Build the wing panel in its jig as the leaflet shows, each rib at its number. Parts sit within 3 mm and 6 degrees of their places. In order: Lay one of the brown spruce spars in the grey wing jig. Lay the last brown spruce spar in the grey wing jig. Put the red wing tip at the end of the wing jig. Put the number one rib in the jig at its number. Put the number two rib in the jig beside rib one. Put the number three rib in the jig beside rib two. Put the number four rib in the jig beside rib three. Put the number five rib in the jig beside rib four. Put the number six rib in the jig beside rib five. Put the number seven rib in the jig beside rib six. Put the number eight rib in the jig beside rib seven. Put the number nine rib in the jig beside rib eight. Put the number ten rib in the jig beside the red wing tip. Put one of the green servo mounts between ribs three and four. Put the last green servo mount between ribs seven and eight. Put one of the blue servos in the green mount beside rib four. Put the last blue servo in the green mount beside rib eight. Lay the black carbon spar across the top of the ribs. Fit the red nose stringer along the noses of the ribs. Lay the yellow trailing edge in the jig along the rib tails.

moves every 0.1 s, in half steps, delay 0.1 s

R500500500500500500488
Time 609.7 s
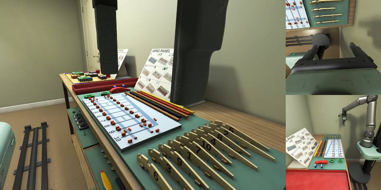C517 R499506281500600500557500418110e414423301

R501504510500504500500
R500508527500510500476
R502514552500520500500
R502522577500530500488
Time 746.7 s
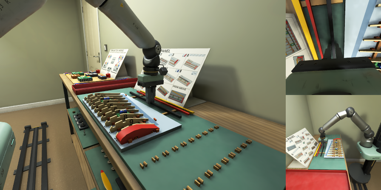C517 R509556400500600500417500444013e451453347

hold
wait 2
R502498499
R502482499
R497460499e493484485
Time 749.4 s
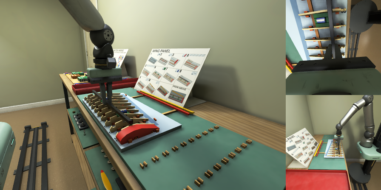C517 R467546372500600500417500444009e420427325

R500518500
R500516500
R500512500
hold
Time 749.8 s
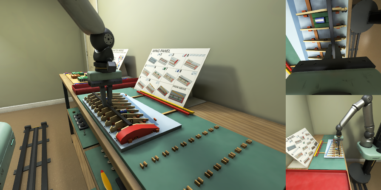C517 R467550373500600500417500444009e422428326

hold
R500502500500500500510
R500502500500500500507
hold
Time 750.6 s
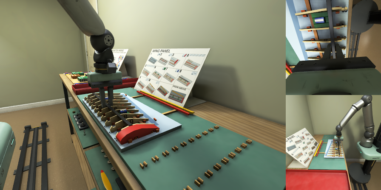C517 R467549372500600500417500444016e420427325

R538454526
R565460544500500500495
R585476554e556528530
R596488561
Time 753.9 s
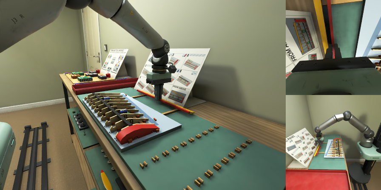C517 R519552406500600500417500444007e456460351

R479420486
R447432465
R415458446
R401478435
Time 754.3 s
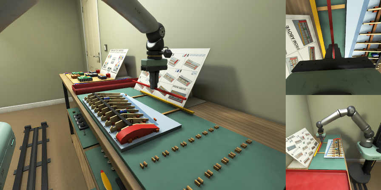C517 R508538399501600500417501444007e446445342

R399490434
R397496435499500503500
R396500433
R399504434
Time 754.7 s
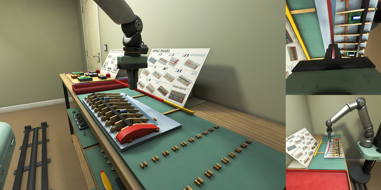C517 R485537384501600500417501444007e429431330

R404508437
R417512445
R433516456
R447524467
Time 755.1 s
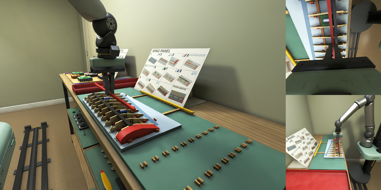C517 R467539372500600500417500444007e415425321

R457532472
R475534483
R490532495
R498522501
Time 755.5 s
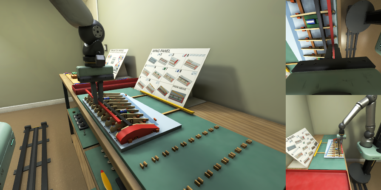C517 R460546368500600500417500444007e415425321

R500510500
hold
hold
R500500500
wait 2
R500504500
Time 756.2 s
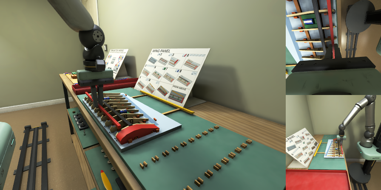C517 R460548368500600500417500444007e416425322

R500510500
R500512500
R500514500
R500516500
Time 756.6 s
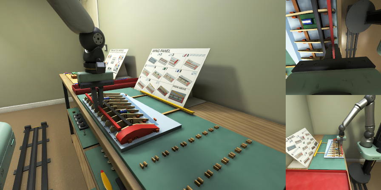C517 R460550368500600500417500444007e417426323

R500514500
hold
R500502500
hold
hold
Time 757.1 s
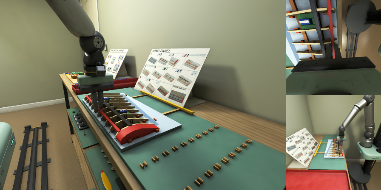C517 R460552368500600500417500444007e418426324

R500502500500500500510
R500502500500500500507
hold
hold
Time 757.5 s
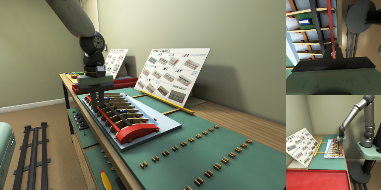C517 R460552368500600500417500444014e418426324

R501490502
R501472502
R511454507
R531440519
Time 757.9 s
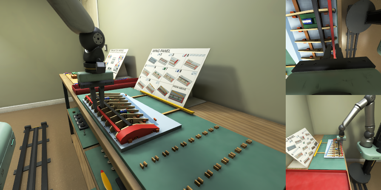C517 R461546368500600500417500444014e415425322

R559444540500500500507
R581464556
R597484565e572530542
R602494568
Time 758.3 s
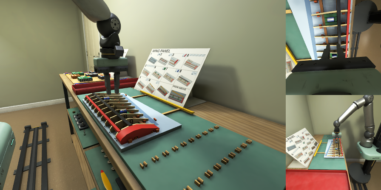C517 R478537380500600500417500444021e424429327

R601498566
R600500568
R600502568
R600506568
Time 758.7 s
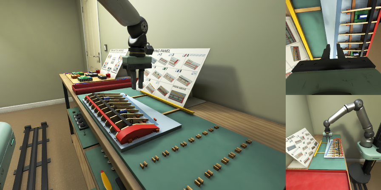C517 R501537395500600500417499444021e441441339

R594510564
R586516558
R573526550
R557542538
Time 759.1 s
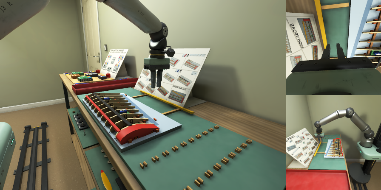C517 R520541408499600500417499444021e455458350

R535546522
R513540508
R503526501
R500514500
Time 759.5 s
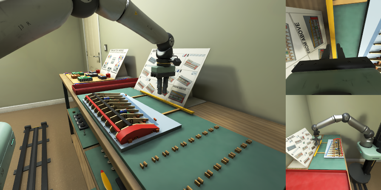C517 R524549411500600500417500444021e459466354

R500506500
hold
hold
R500514500
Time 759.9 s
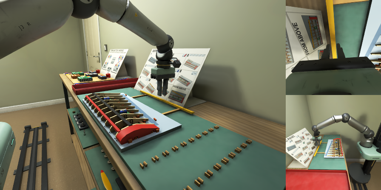C517 R524550411500600500417500444021e459466354

R500526500
R500528500
R500522500
R500514500
